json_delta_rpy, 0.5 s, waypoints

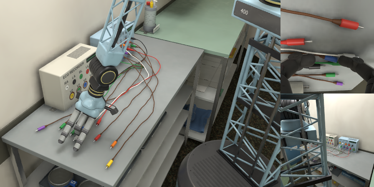R 801 -170 11, 28 -14 -95, 71 69 11, 46, tips 0 -36 158, 30 125 157, 0 33 160, -30 124 157. Base. Camera 1052 678 790, -42 -70 -57, -87 49 4

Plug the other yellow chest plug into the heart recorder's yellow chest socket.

{"arm": {"position": {"x": 49.6, "y": 44.7, "z": -4.2}, "rotation": {"roll": 0.4, "pitch": -0.6, "yaw": 0.1}, "grip": 0.29, "thumb": {"thumb_x": 0.0, "thumb_y": 1.2, "thumb_z": 1.4}, "index": {"index_x": 0.0, "index_y": -0.1, "index_z": 0.1}, "middle": {"middle_x": 0.0, "middle_y": 0.4, "middle_z": 0.0}, "ring": {"ring_x": 0.0, "ring_y": 0.2, "ring_z": -0.2}}, "base": {"forward": 0.1, "left": 0.0, "turn_left": 0.0}}
